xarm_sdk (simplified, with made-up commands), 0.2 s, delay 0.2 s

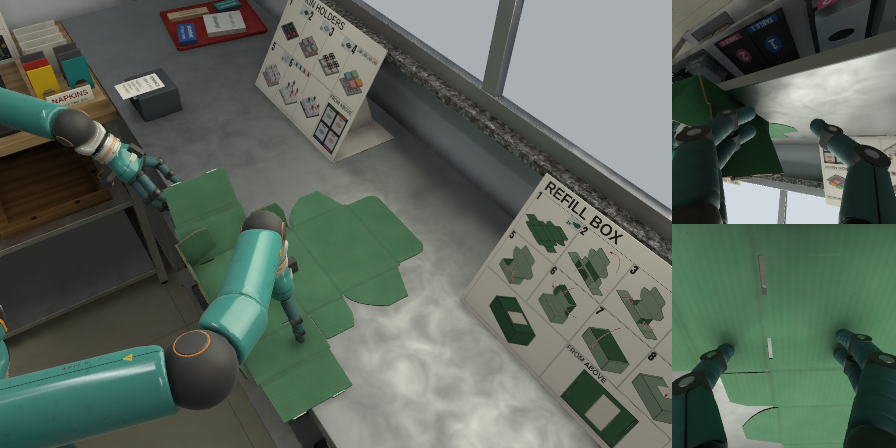R 601 -118 19, 8 1 -100, -1 100 1, 112, tips 0 -65 145, 12 64 146, -12 64 147. L 536 242 88, 58 -33 -74, 45 89 -5, 60, tips 0 38 145, 12 -39 146, -12 -40 146. Base. Camera 333 -738 948, 37 59 -72, 84 -54 0
right.set_servo_cartesian([601.4, -117.7, 18.5, 179.5, 4.4, -179.5])
right.set_gripper_position(758)
right.move_thumb(0.0, -65.3, 145.4)
right.move_index(11.5, 64.0, 146.4)
right.move_middle(-11.5, 64.3, 146.5)
left.set_servo_cartesian([535.8, 241.5, 87.6, -176.0, 42.1, 156.2])
left.set_gripper_position(406)
left.move_thumb(0.0, 38.0, 144.8)
left.move_index(11.5, -39.1, 146.4)
left.move_middle(-11.5, -39.5, 146.3)
base.move(0.0, 0.0, 0.0)

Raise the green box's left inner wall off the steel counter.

right.set_servo_cartesian([600.8, -118.1, 0.6, 180.4, 4.2, -179.4])
right.set_gripper_position(757)
right.move_thumb(0.0, -62.3, 146.0)
right.move_index(11.5, 68.9, 147.1)
right.move_middle(-11.5, 64.4, 146.5)
left.set_servo_cartesian([544.2, 168.9, 98.3, -142.8, 26.4, 180.1])
left.set_gripper_position(390)
left.move_thumb(0.0, 38.1, 145.6)
left.move_index(11.5, -37.0, 147.2)
left.move_middle(-11.5, -37.2, 147.1)
